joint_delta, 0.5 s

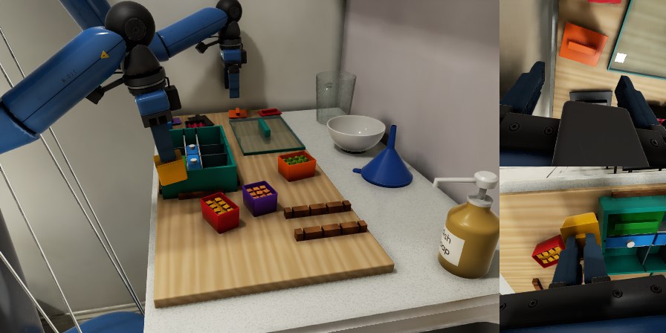R joints -16 -14 137 0 -114 8, 335 -143 142, 14 3 -99, -14 99 2, 10. L joints 18 20 90 0 -110 -18, 528 357 108, 0 0 -100, 0 -100 0, 94. Torso joints 830. Base. Camera 369 -827 445, 16 88 -45, 98 -18 -2

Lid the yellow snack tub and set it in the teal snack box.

R358538495500499253490 L501498502500500499500 B500500500
